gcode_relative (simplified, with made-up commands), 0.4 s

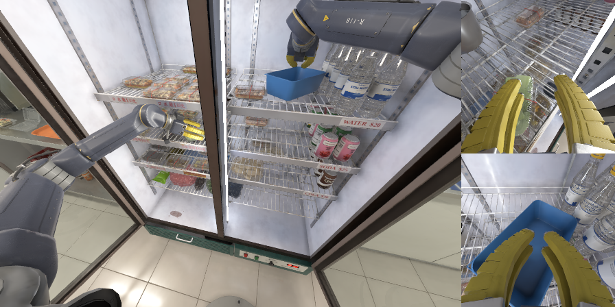R 869 -139 349, 81 -21 -54, -25 -97 0, 15. L 709 273 65, 53 -63 -56, -76 -64 0, 55. Camera 103 15 475, 75 13 -65, 18 -98 0

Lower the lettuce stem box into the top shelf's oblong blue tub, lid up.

T1 G91 G1 X0.0 Y0.0 Z0.0 A0.0 B0.0 C0.0 S14.4
T2 G91 G1 X6.5 Y41.4 Z2.1 A0.4 B0.1 C2.9 S100.6
